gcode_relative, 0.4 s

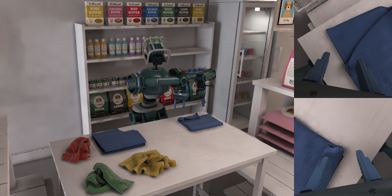R 472 -57 1020, 8 -16 -98, -76 -64 5, 50. L 487 169 1020, 9 17 -98, 70 -71 -6, 50. Base. Camera 1936 -1174 1723, -82 47 -33, 50 87 1

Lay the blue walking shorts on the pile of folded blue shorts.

T1 G91 G1 X7.7 Y2.1 Z-0.4 A1.7 B2.5 C-10.4 S50.4
T2 G91 G1 X8.7 Y6.1 Z-1.0 A-1.5 B2.3 C10.2 S50.1
